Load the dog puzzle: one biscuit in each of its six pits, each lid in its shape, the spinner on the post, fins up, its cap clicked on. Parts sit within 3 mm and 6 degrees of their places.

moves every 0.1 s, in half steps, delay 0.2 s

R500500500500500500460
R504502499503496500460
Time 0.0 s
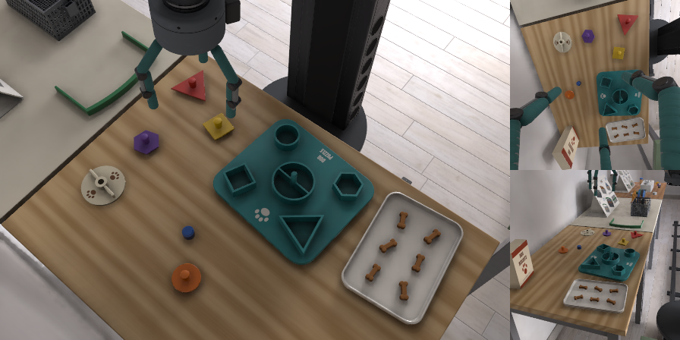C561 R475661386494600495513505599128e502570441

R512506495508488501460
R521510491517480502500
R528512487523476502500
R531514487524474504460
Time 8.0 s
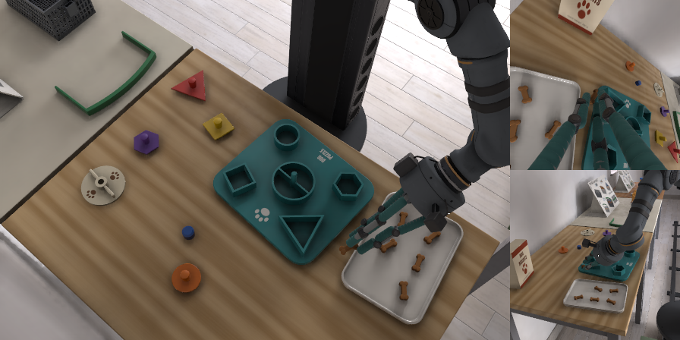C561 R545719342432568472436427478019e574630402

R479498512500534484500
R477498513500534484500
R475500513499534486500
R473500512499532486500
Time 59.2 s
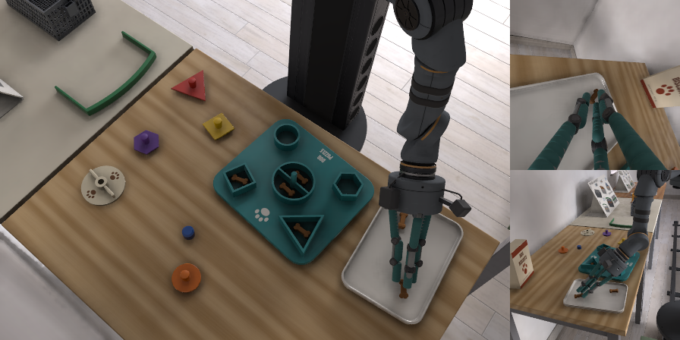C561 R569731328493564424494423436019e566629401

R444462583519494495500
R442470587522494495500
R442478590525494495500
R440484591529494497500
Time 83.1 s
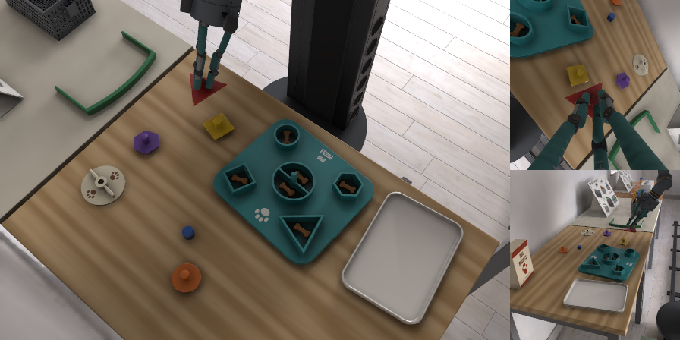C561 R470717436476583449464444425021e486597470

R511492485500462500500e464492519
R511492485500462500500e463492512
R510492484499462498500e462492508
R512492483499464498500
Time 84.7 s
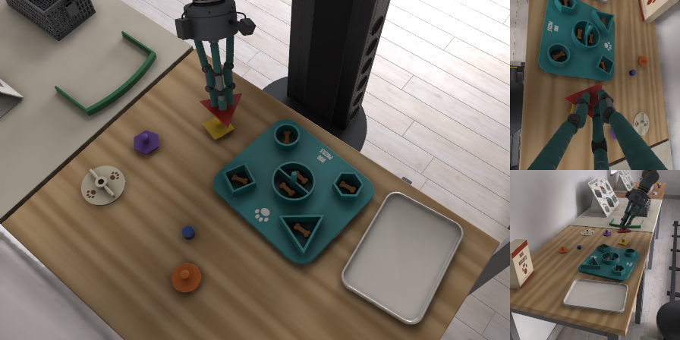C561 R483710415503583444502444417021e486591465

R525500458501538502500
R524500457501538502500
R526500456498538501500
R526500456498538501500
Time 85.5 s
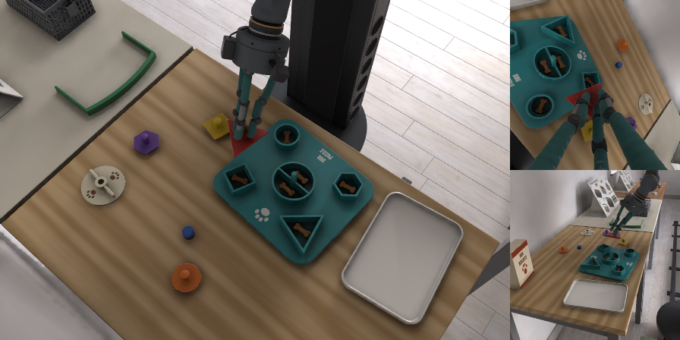C561 R493710397474583450460444428021e508593453

R525500458500538503500
R525500458500538503500
R524500457500538503500
R522502458501536502500
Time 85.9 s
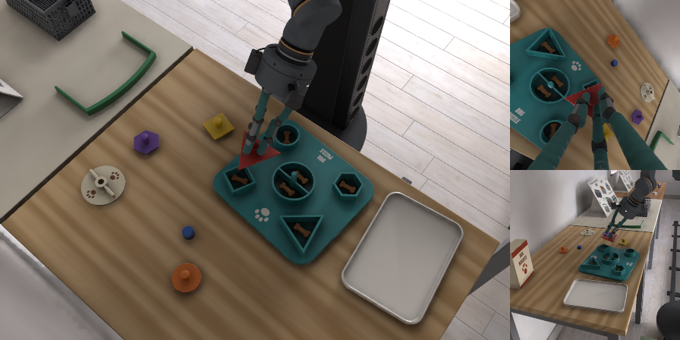C561 R499710388461583460441444442021e519594439

R524504460500536500500
R525506461498538501500
R525506461498534501500
R523508465500512500500
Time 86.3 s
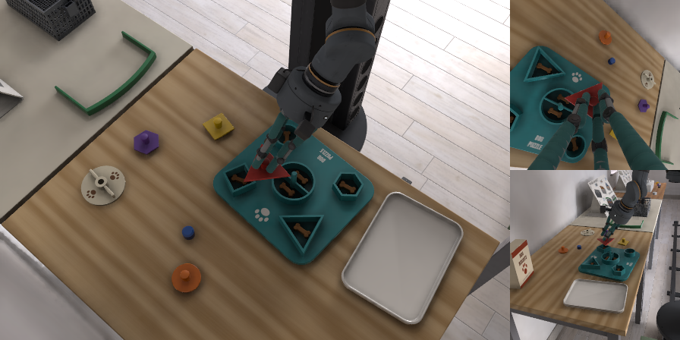C561 R504710379452583473427445460021e528597425

R518506472498488501500
R514504476497472500500
R515504477499464498500
R515508477499462498500
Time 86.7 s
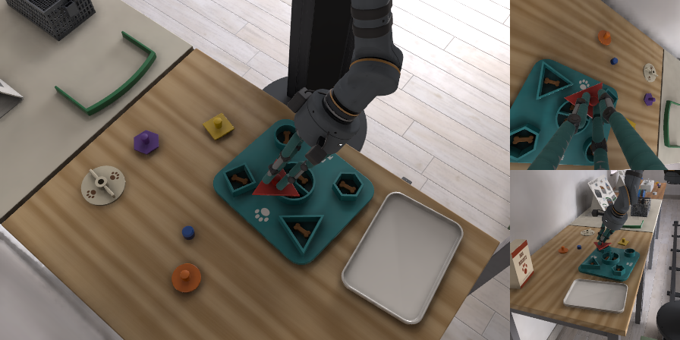C561 R509712372448583479424444468021e534601417

R515508477500462500500
R515506477500462500500
R513506479499464498500
R508504488500478497500
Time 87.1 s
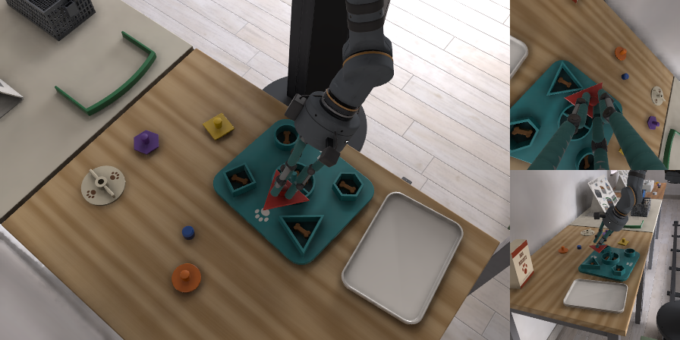C561 R512713367456583465435444449021e532602420

hold
R502500499
hold
hold
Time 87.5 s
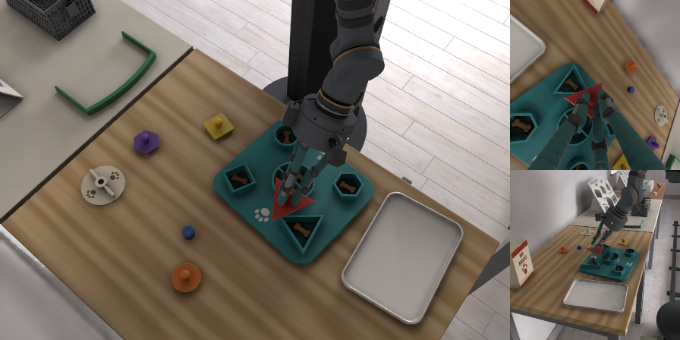C561 R514714364463583458445444438021e529602422

hold
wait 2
R505504491500484500500
R513508481500468500500
R515510477500462500500
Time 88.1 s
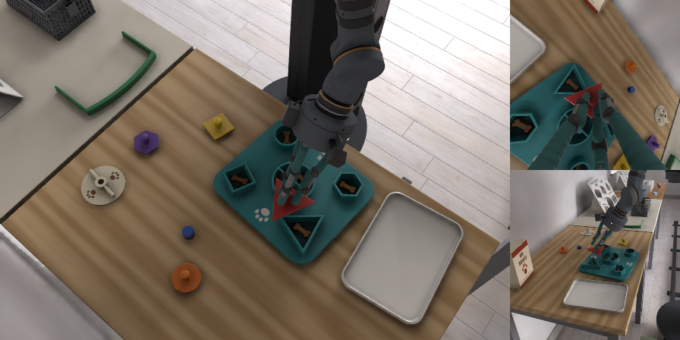C561 R514714364463583458445444438021e529602422

R515508477499462498500
R516508479499462498500
R516510479499462498500
R515510477499462498500
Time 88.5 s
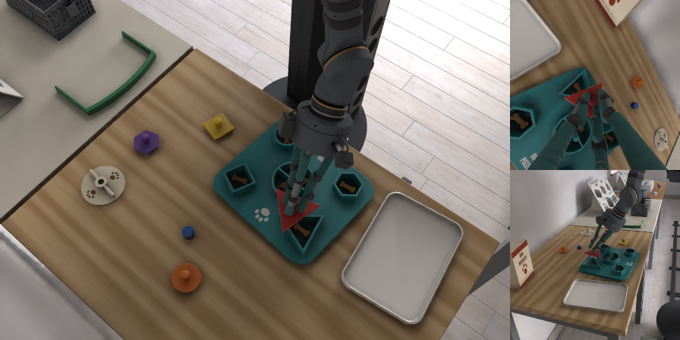C561 R517716359474583450462444426021e525604424

R513508479499464498500
R511506485499472498500
R508504488500480500500
R505502493500488500500
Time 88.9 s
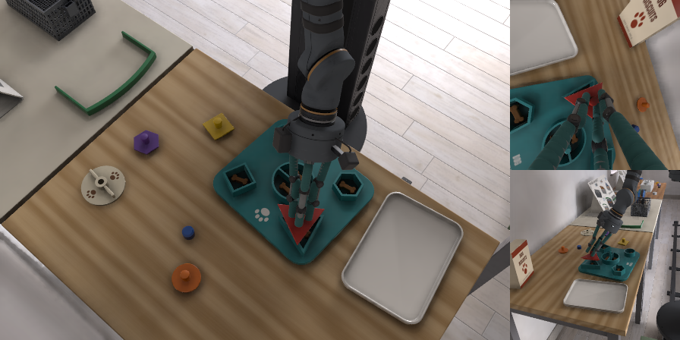C561 R520718355489583445484444419021e519608426

R500500497
hold
hold
hold
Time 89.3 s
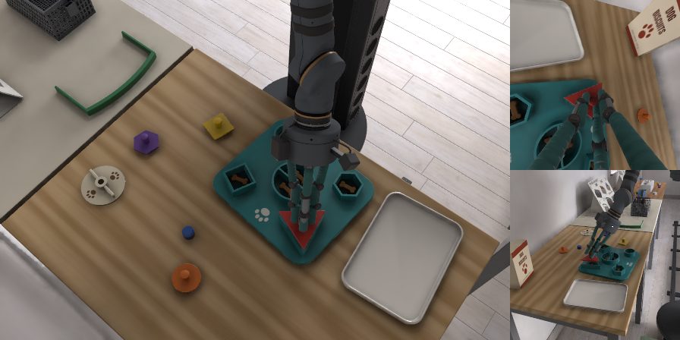C561 R521719353494583444492444418021e516610427

hold
hold
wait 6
R501510502
R500522503
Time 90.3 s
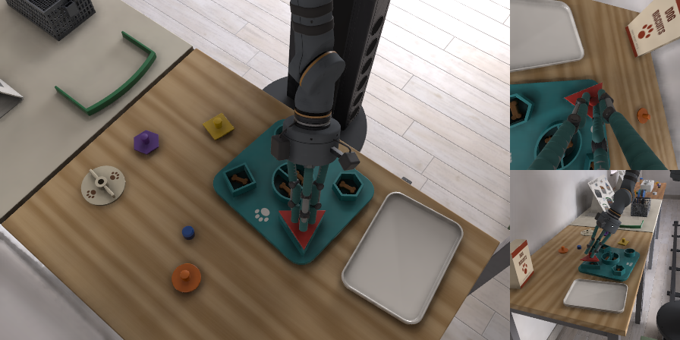C561 R521719353494583444491443418021e516609427

R500522503
R500518500
R500516500
R500514500
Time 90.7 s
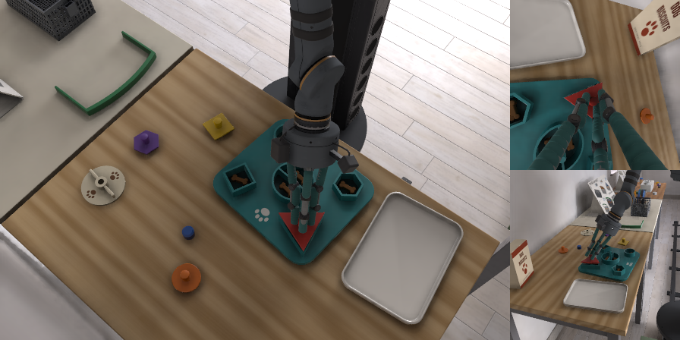C561 R521722353494583444491444418021e516613427

R500508500
R500504503500500500514
hold
R500502500
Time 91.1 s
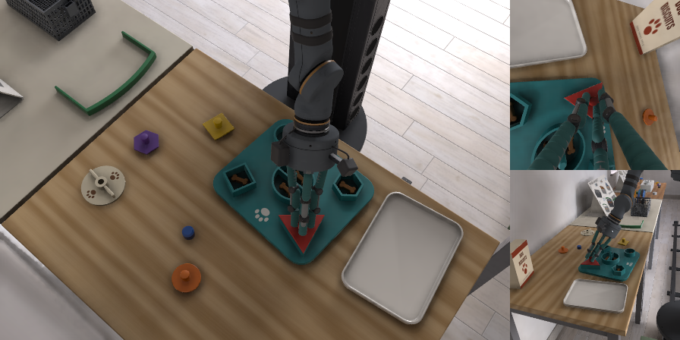C561 R521725353494582444491443418021e516615426

hold
hold
hold
R501476504
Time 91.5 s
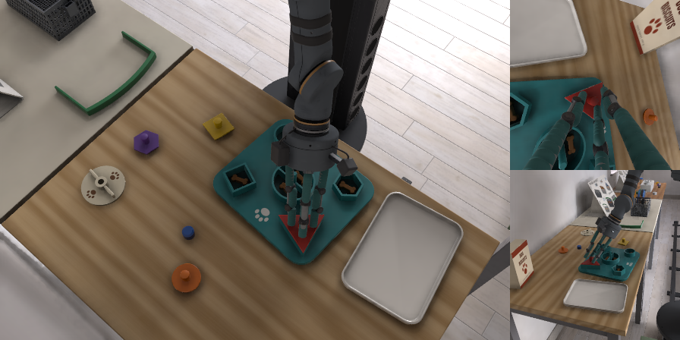C561 R521725353494582444492443418035e516615427

R497448513500502500500
R476432528499510498500
R452434542499516498500
R431440552499522498500
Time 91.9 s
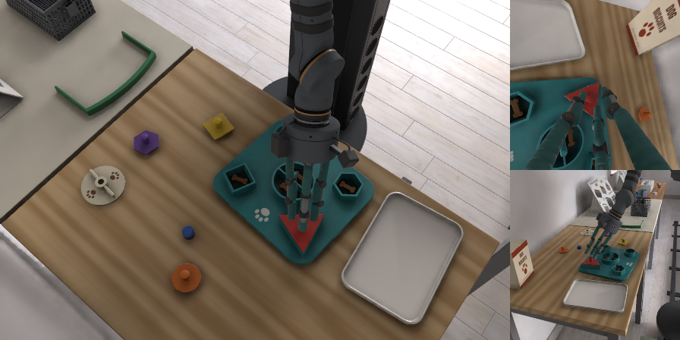C561 R521718355494582443490443418035e516610428

R424450555497526500500
R419464559496528501500
R416474562496528501500
R413484564496530501500e474488553
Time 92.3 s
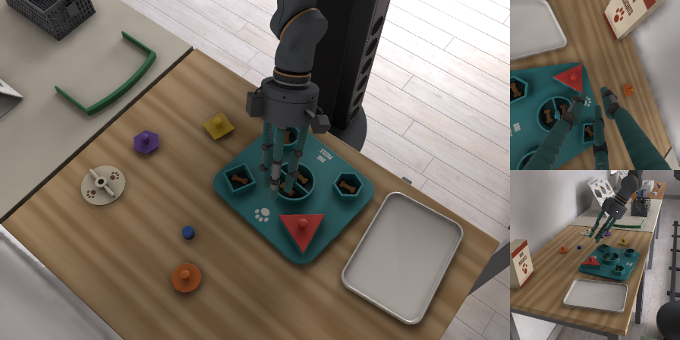C561 R506706367485581443476441423035e510597439

R413492564496530501500
R414498566496530501500
R414500566497530503500
R413502564495530504500
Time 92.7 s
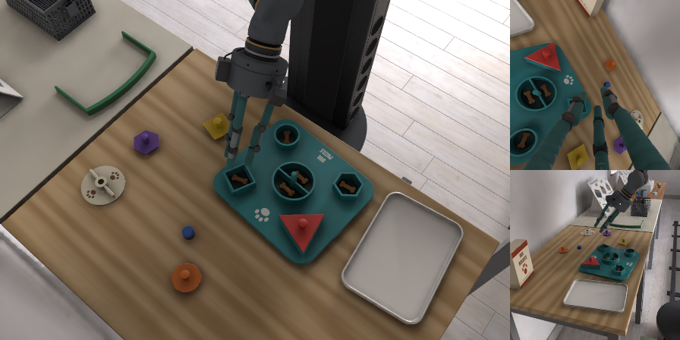C561 R485702383471578445458438434035e503594453

R413504564495530504500
R416512564495530504500
R417522563497530503500
R420538561500528503500
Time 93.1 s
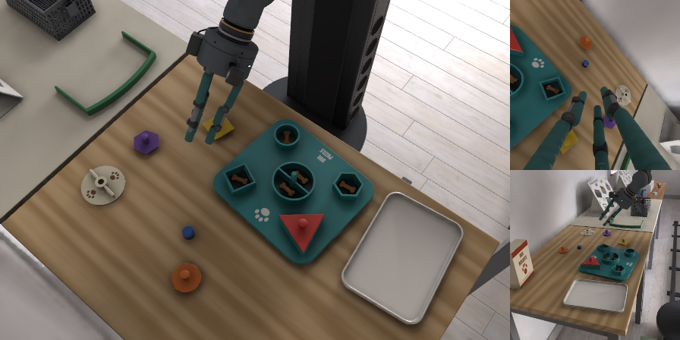C561 R469703395459576449448435445035e499594458

R425550557503524503500
R434560552504522502500
R442564546506520501500
R457554536504514502500
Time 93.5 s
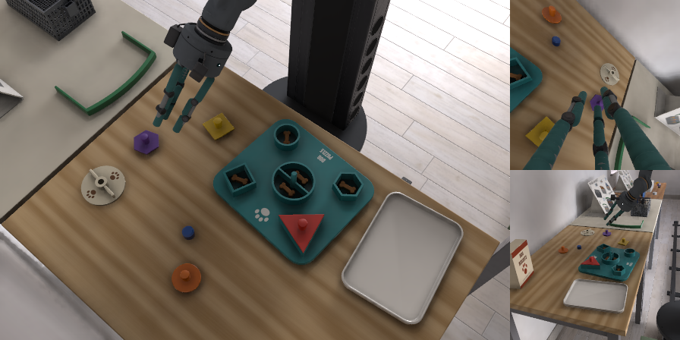C561 R452712408449575458439434456035e493600460

R469538525501510502500
R487518513
R498506504
R502500499
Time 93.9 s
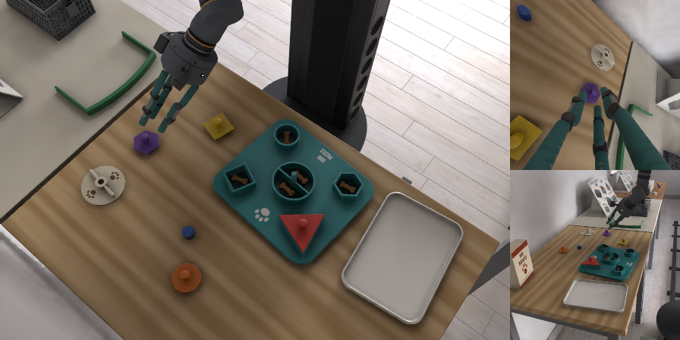C561 R443723415445576466435435461035e488610458

hold
hold
hold
R488514492
R474530485
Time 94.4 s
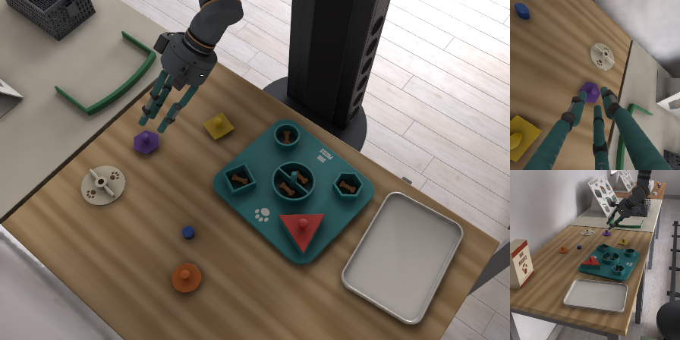C561 R443723415445576465435435461035e488610458

R473532483502500499500
R479526487
R484522490
R485518491498500501466
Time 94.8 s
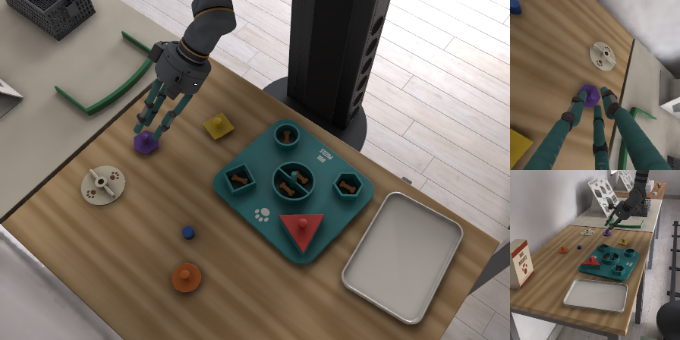C561 R439728412445576466435435461035e484615455

R491514495
R497508497
hold
hold
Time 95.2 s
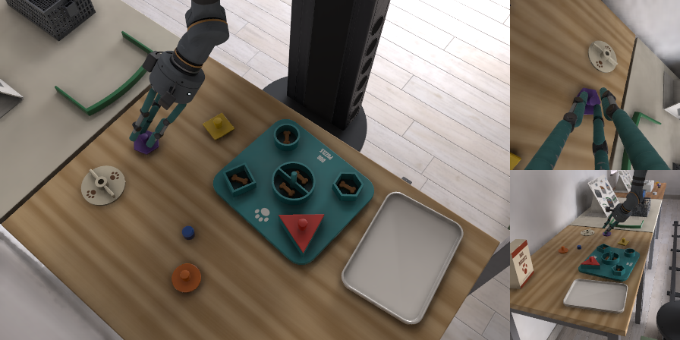C561 R436732411445576466435435461026e482620454

hold
hold
hold
hold
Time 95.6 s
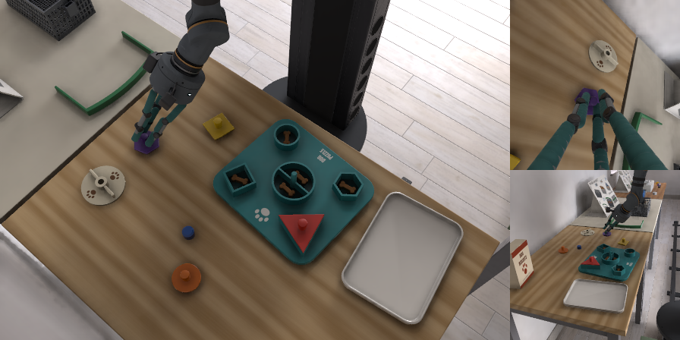C561 R436732411445576466435435461021e482620454

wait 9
R504476499500498500500
R506454498500494500500e504460517
R509460498502484499500e499466530
R510476497502472499500
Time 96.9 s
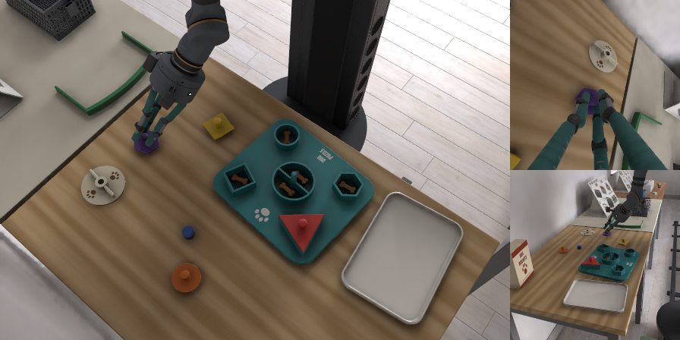C561 R436730410445576465435435461021e482618454

R513484494500464500500
R516486494500462500500
R519488495499460498500
R519488492499460498500
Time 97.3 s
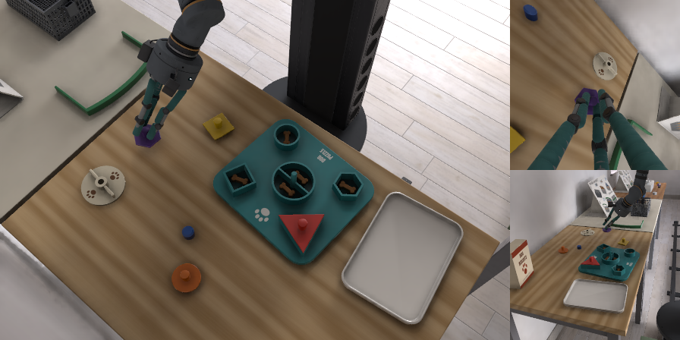C561 R439723410452576456444435449021e481612462

R518486493499462498500
R518486493499462498500
R519488495500462497500
R519488495500462497500
